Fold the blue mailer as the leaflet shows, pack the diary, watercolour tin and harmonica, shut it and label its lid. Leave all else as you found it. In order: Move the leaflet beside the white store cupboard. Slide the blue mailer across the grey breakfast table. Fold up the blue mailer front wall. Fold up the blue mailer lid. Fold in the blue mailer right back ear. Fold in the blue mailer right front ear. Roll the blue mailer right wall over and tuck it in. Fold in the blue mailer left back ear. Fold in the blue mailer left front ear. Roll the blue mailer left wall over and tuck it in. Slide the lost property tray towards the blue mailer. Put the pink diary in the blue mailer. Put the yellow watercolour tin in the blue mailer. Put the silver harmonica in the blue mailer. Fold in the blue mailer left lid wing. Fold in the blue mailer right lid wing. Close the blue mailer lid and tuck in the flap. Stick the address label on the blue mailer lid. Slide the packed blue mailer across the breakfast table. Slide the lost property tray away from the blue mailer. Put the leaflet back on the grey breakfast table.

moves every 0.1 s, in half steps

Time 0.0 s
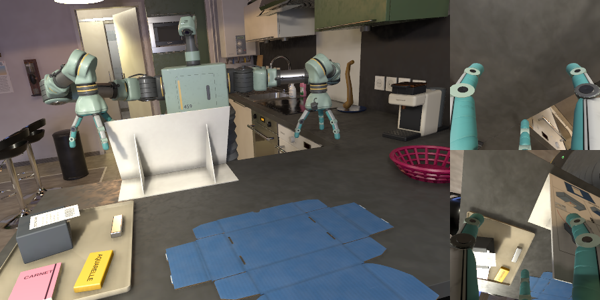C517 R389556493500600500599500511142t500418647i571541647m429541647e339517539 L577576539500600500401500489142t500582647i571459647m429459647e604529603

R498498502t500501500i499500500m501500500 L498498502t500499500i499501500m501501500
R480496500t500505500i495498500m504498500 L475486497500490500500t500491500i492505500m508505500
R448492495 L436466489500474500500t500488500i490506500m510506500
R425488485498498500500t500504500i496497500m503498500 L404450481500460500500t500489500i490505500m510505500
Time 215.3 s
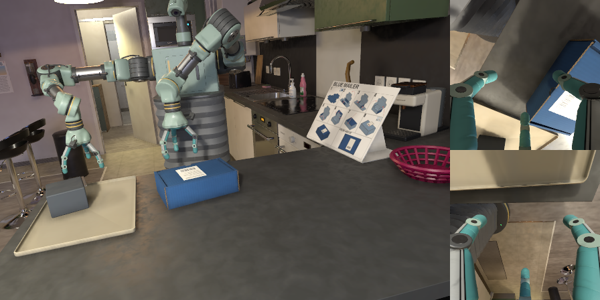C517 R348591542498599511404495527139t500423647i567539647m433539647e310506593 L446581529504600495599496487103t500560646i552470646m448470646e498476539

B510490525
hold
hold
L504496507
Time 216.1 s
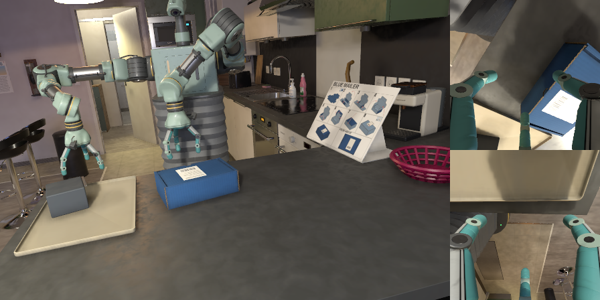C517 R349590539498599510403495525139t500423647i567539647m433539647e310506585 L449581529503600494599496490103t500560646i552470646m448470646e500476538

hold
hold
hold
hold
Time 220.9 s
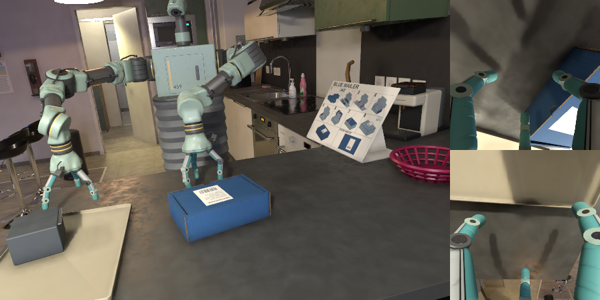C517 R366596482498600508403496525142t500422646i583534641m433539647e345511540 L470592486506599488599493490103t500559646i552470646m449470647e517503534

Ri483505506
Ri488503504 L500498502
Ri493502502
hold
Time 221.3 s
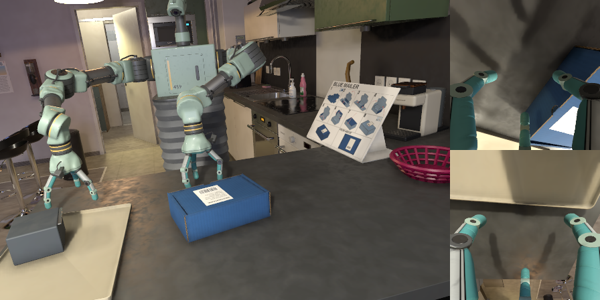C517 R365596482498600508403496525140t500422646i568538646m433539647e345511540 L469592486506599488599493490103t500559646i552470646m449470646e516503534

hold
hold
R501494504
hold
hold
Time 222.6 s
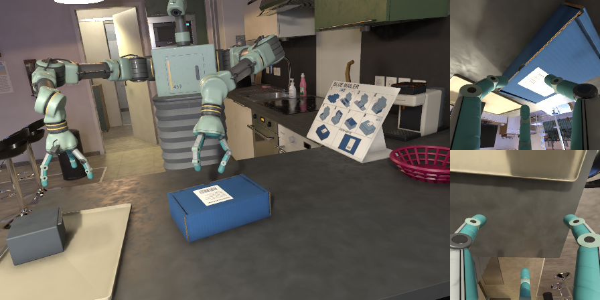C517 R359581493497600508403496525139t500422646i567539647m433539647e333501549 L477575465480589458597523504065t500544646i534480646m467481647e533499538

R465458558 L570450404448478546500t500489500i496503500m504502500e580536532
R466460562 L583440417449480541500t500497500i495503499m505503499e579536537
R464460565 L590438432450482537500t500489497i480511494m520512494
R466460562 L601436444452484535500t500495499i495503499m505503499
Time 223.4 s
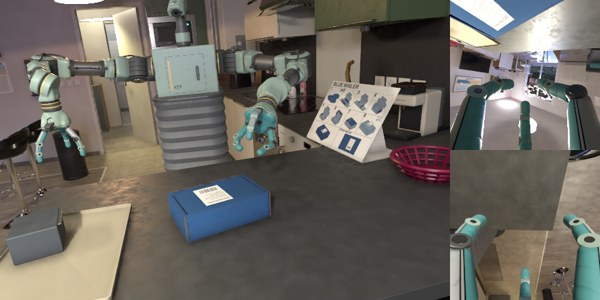C517 R347567514498600508403496525139t500422646i567539647m433539647e317496571 L511552443464539415579561494047t500533646i527484646m473485646e562514554

R467462558 L620438510460498512500m495497501
R478472539 L621442524461502508500
R490486520 L620444534464504503500
L618452547467508499500
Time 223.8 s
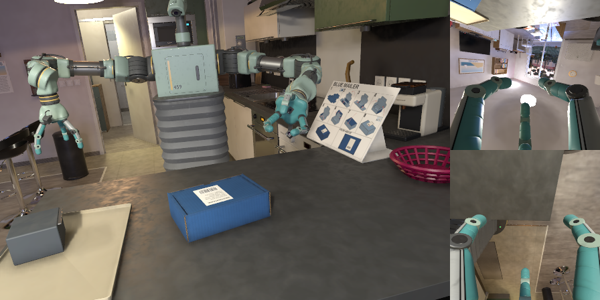C517 R343563521498600508403496525139t500422646i567539647m433539647e313496579 L533541447461517409576561479052t500534647i530483646m470483647e573518566

L614458558473510496500
L613464570476512491500
L607470582481514488500
L601478593485516485500
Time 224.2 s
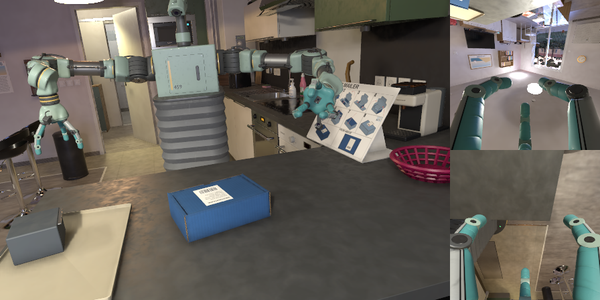C517 R343563521497600508403495525139t500422646i567539647m433539647e313496579 L553535459455506411578552465053t500534647i530483646m470483647e583514578

L596484598490518482500
L591494604497518478500
L588500606503518477500
L584506609509516476500
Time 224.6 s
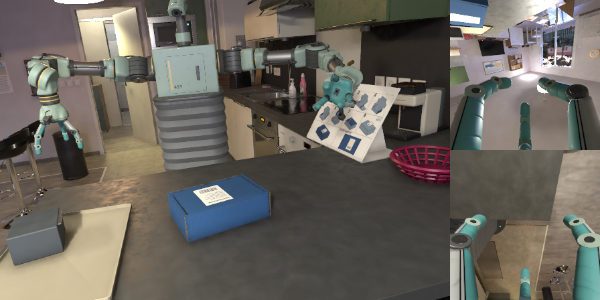C517 R343563521497600508403495525139t500422646i567539647m433539647e313496579 L569535477447511416580541456053t500534647i530483646m470483647e589508592

L580510610515516474500
L577512613519514474500
L575516613523514475500
L573516616527512474500
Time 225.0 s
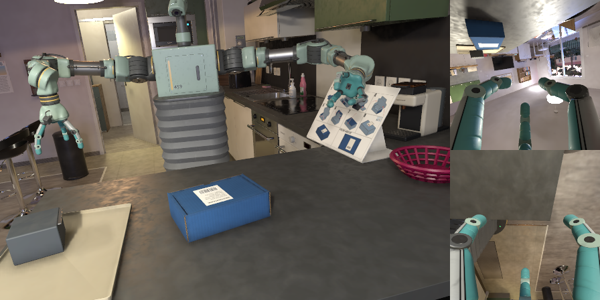C517 R343563521497600508403495525139t500422646i567539647m433539647e313496579 L583538497443529423582534453053t500534647i530483646m470483647e593505607

L573514616532510475500
L573510616534506475500
L573506616536502476500
L571502614538500478500
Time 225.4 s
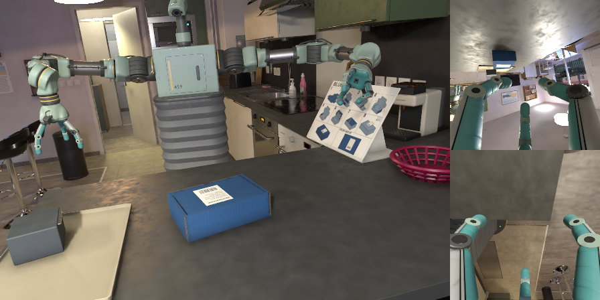C517 R343563521497600508403495525139t500422646i567539647m433539647e313496579 L597541518447553433585531457053t500534647i530483646m470483647e595506619

L569498614540498477500
L567492615542494477500
L567484617542492477500
L565476617543488479500
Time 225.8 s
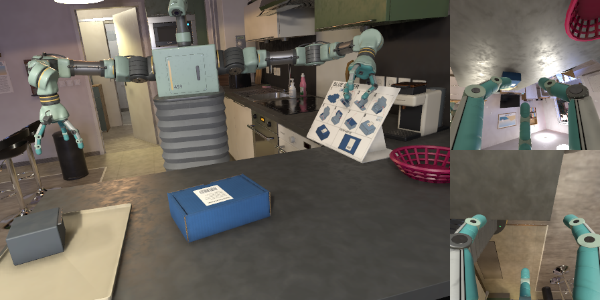C517 R343563521497600508403495525139t500422646i567539647m433539647e313496579 L610541539458574448591529469053t500534647i530483646m470483647e595509627

L563468616543484481500
L559460614545482480500
L556454611545480480500
L548450602541478481500
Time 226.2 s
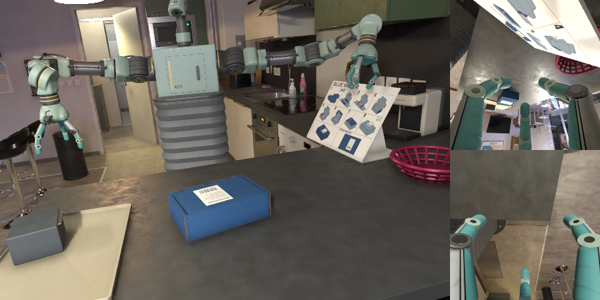C517 R343563521497600508403495525139t500422646i567539647m433539647e313496578 L621535560473590466596524488053t500534647i530483646m470483647e595509630

L540448592537478482500
L530452574529480484500
L518464547518488490500
L507476525511494494500
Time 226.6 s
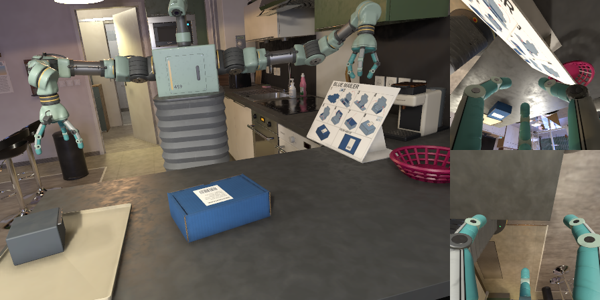C517 R343563521497600508403495525139t500422646i567539647m433539647e313496578 L627529573484596478598517503053t500534647i530483646m470483647e595507631

L503484514507496496500
L502486512505496497500
L503490514504496497500
L502490518504496497500
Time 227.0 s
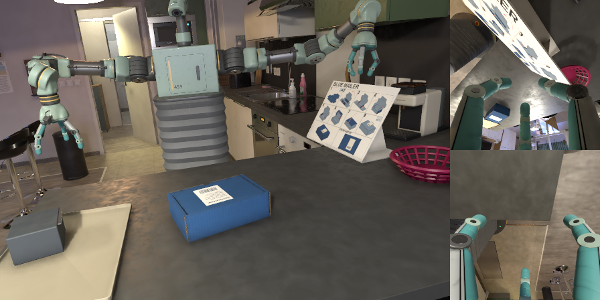C517 R343563521497600508403495525139t500422646i567539647m433539647e313496578 L628527575486597481599515506053t500534647i530483646m470483647e595505630

Re504500497 L502488518505496497500e498478511
Re503492495 L501484514505496497500e495472507
L502484512505496497500e496474503
L502486512505496497500e496482503
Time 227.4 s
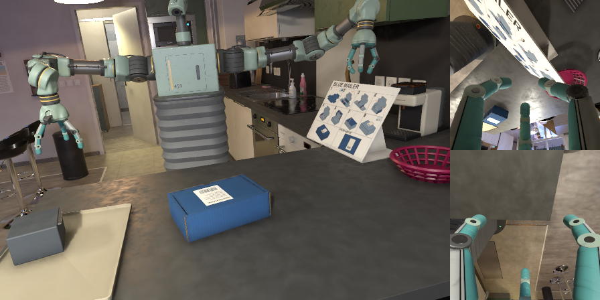C517 R343563521497600508403495525139t500422646i567539647m433539647e313495578 L629525577488598483599513509053t500534647i530483646m470483647e594502633

L502488512504496497500
L503488514504496497500
L503488514504496497500
L501490516505496497500
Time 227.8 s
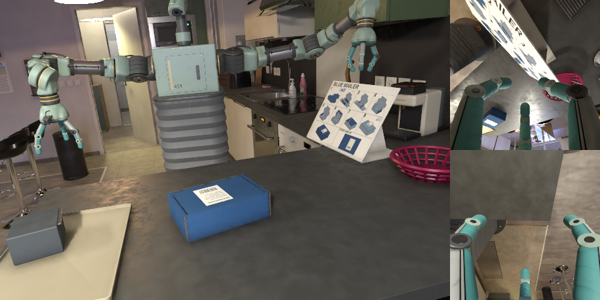C517 R343563521497600508403495525139t500422646i567539647m433539647e313495578 L630523579490598486599512512053t500534647i530483646m470483647e594500633

L501488514505496497500
L501488514504496497500
R498498502 L504484522507492496500
L512474540513484493500
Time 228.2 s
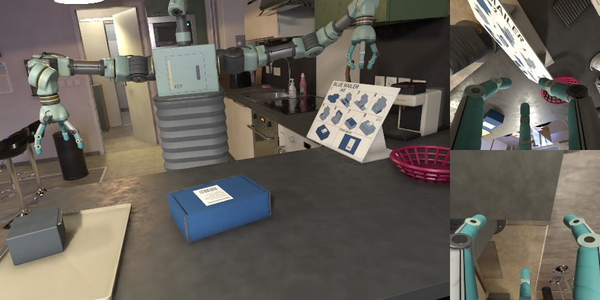C517 R343563521497600508403495525139t500422646i567539647m433539647e313495578 L631521582493599489598509516053t500534647i530483646m470483647e594498634

L520464559520478490500
L522480559518480488500e491454524
L524508548514486491500e494480520
L525542534e499510516
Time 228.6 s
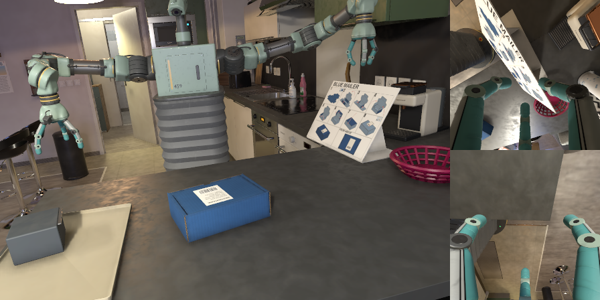C517 R343563521497600508403495525139t500422646i567539647m433539647e313495578 L635520591500600499596501527053t500534647i530483646m470483647e592490638

L525560523e501524514
L519552512
L509528506
L501506504
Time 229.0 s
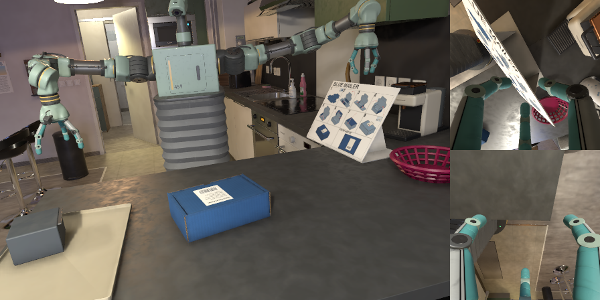C517 R343563521497600508403495525139t500422646i567539647m433539647e313495578 L639528593499600500596501528053t500534647i530483646m470483647e593494640

hold
hold
hold
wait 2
R496500501 L495498503
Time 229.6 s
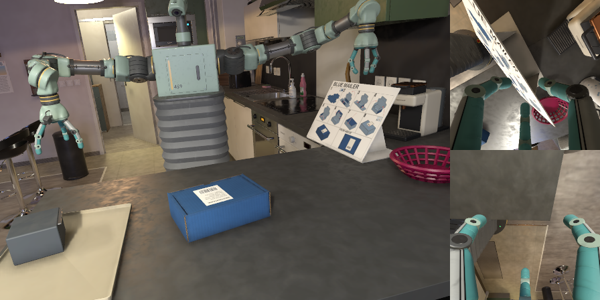C517 R343563521497600508403495525139t500422646i567539647m433539647e313495578 L639528593500600500596500528053t500534647i530483646m470483647e593494640

hold
hold
hold
L494532499499498504500t500498500i499501500m501501500
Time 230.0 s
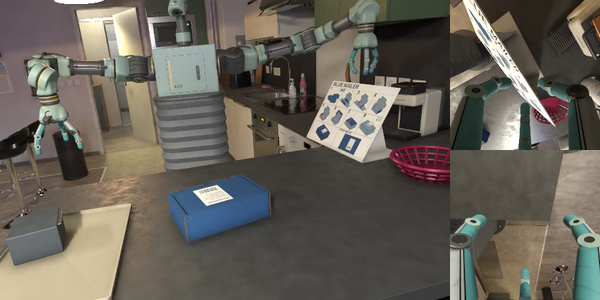C517 R343563521497600508403495525139t500422646i567539647m433539647e313495578 L638528593500600500596500528053t500534647i530483646m470483647e592494641

L489564496496498511500t500494500i496502500m504502500e502518508
L491580494492500522500e504520497
L494570499489500533500t500496500i496502500m504502500
L492556502487500544500t500496499i496502499m504502499
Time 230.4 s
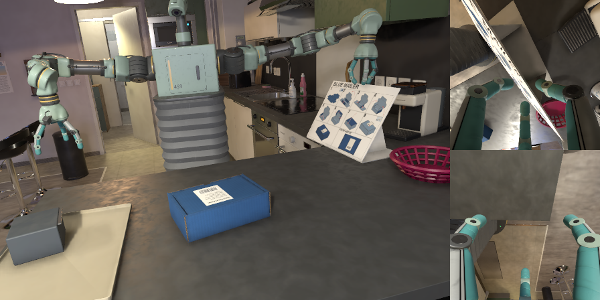C517 R343563521497600508403495525139t500422646i567539647m433539647e313495578 L637540592488599496595513528043t500529647i526485646m474485647e593497641

L488544500487500546500t500490497i489507496m512507496
L489526498490500533500t500501500i499500500m501501500
Lt500503501
hold
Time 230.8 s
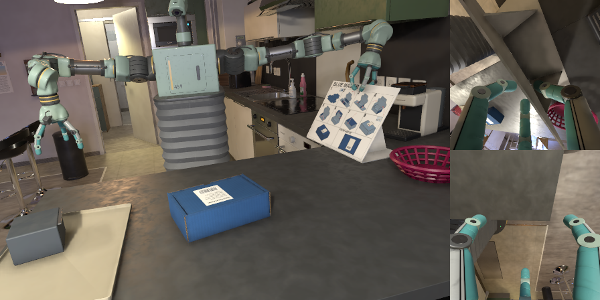C517 R343563520497600508403495525139t500422646i567539647m433539647e313495578 L635546592467594490590535527035t500526646i522487646m478487646e594500633

Li502499501
Lt500501500
hold
hold
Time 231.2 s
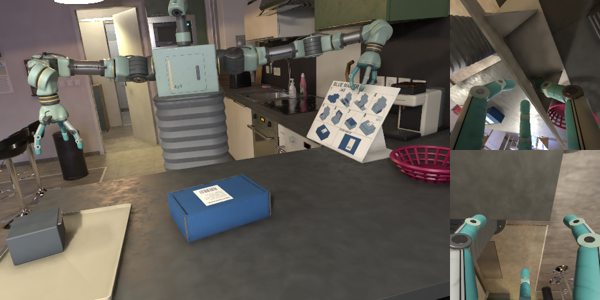C517 R343563521497600508403495525139t500422646i567539647m433539647e313495578 L635546592467594490590534527039t500528646i524486646m476486646e594500633

Lt500495500i496503500m504502500
hold
Lt500495500i496503500
Lt500495500i496502500m504502500
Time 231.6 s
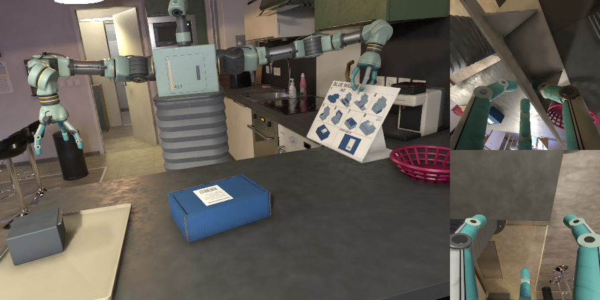C517 R343563520497600508403495525139t500422646i567539647m433539647e313495578 L635546592467594490590534527030t500522646i520489647m480488646e594500633

Lt500495500i496502500m504502500
Lt500495500i496502500m504502500
Lt500495500i496502500m504502500
Lt500495500i496502500m504502500
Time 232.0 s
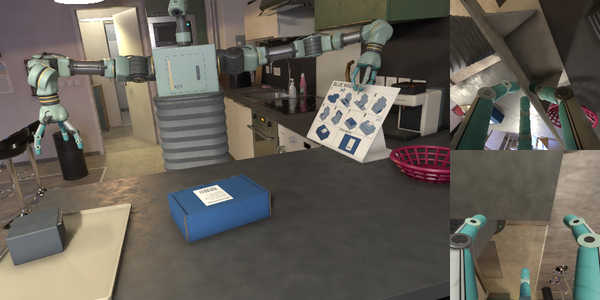C517 R343563521497600508403495525139t500422646i567539647m433539647e313495578 L635546592467594490590534527019t500516647i515491647m484491646e594500633

Lt500495500i496503500m504502500
Lt500495500i496503500m504502500
Lt500495500i495503500m504502500
Lt500501500i495502500m504503500
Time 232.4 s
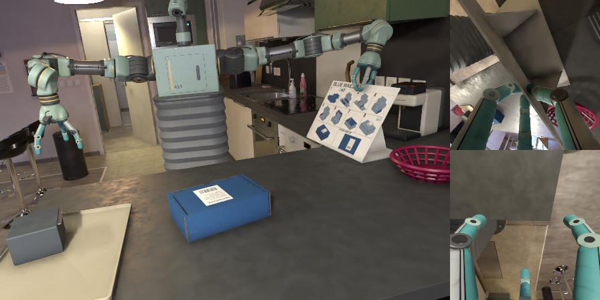C517 R343563521497600508403495525139t500422646i567539647m433539647e313495578 L635546592467594490590534527008t500511647i511494647m489493647e594500633

Li495503500m504503500
Li495503499m504503500
Li495503500m505503500
Lm505503500
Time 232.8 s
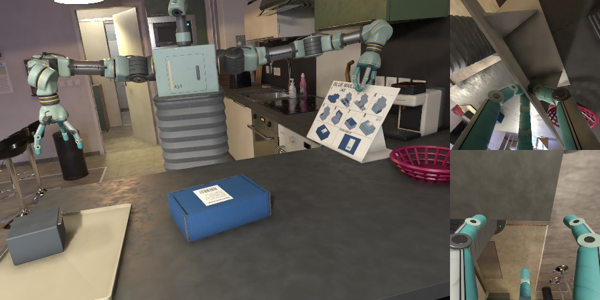C517 R343563521497600508403495525139t500422646i567539647m433539647e313495578 L635546592467594490590534527004t500514647i506496648m492496647e594500633

Lt500494497i494504496m506503496
Lt500485493i483510487m516509488
Lt500478487i474515477m525514478
Lt500477486i472516476m527515477
L496496503
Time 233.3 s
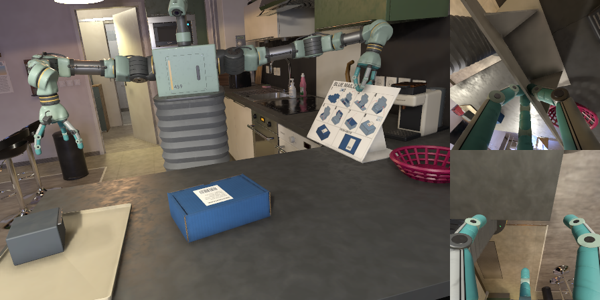C517 R343563521497600508403495525139t500422646i567539647m433539647e313495578 L635546592467594490590535527000t500511646i505497646m495497646e594500633

hold
hold
L487492499500500498500
L478488492501500496500
L461480488503500493500
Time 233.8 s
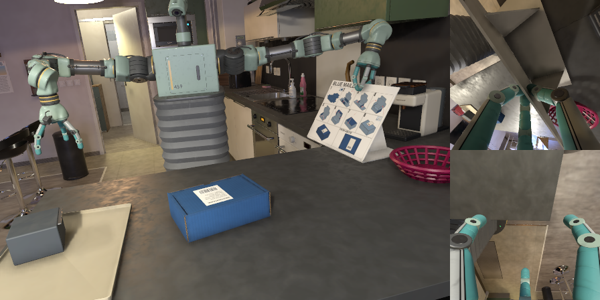C517 R343563520497600508403495525139t500422646i567539647m433539647e313495578 L633545591468594490590534527000t500511646i505497646m495497646e594499635

L448474486504500491500
L435470483503500487500
L426470481503500485500
L420472480503500487500
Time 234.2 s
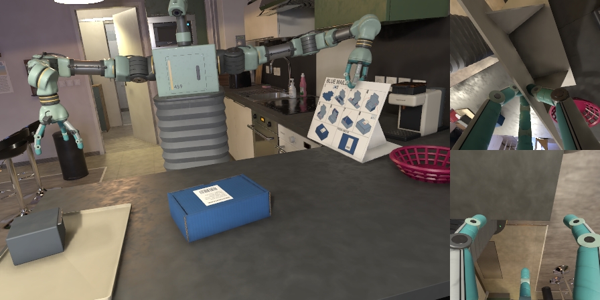C517 R343563521497600508403495525139t500422646i567539647m433539647e313495578 L624541588474596493592527527000t500511646i505497646m495497646e592497644

L420474480503500487500
L425478481504500489500e496510519
L433480483502500489500
L457474489
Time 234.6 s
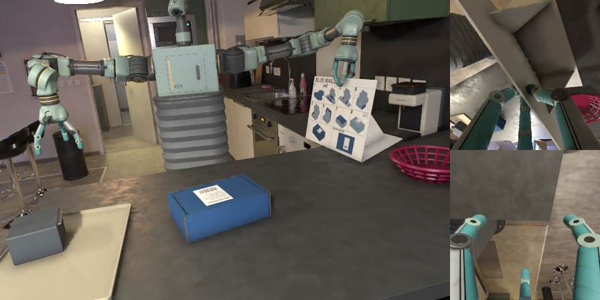C517 R343563520497600508403495525139t500422646i567539647m433539647e313495578 L610538584482598495594519528000t500510645i505497646m495497646e591498648

L474466495
L473456489500506500500
L454456477500514500500
L433468465500520500500
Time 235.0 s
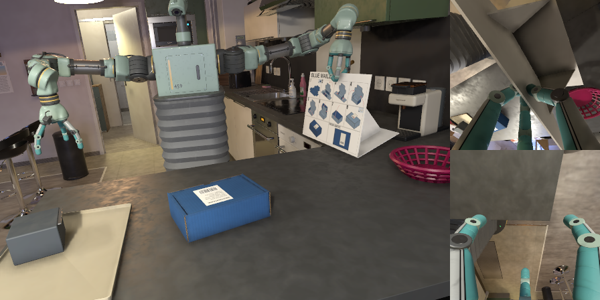C517 R343563521497600508403495525139t500422646i567539647m433539647e313495578 L605531582483598496595517525000t500510645i505497646m495497646e592497647

L422482459500522500500
L411492453500524500500
L402494451500526500500
L395496448500530500500
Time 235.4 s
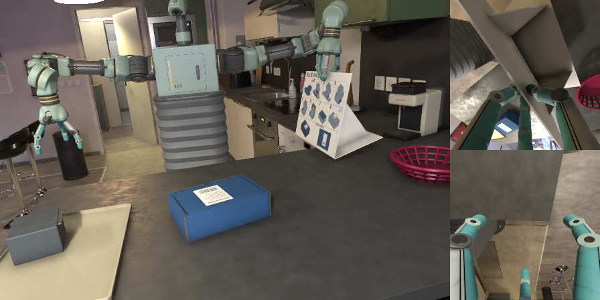C517 R343563520497600508403495525139t500422646i567539647m433539647e313495578 L590530573483599498598517511000t500510645i505497646m495497646e593498639

L389496448500532500500
L382498445500534502500
L376496444500534502500
Re503500495 L372496443498536502500e496534372
